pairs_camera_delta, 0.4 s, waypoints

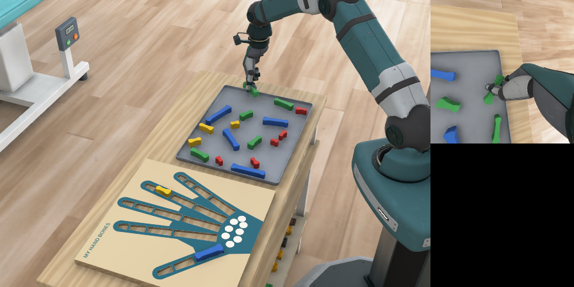R 130 -178 1719, 20 98 7, -26 -1 97, 0, tips 47 45 120, 21 46 120, 5 41 64. Base. Camera 1001, 0 -77 -64

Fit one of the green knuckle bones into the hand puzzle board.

position x=-1 y=-4 z=-7 rotation rx=-0.1 ry=+0.0 rz=+0.0 thumb thumb_x=-1 thumb_y=+0 thumb_z=+0 index index_x=+0 index_y=+0 index_z=+0 middle middle_x=+0 middle_y=-1 middle_z=+0 | base forward=+1 left=+0 turn_left=+0.0
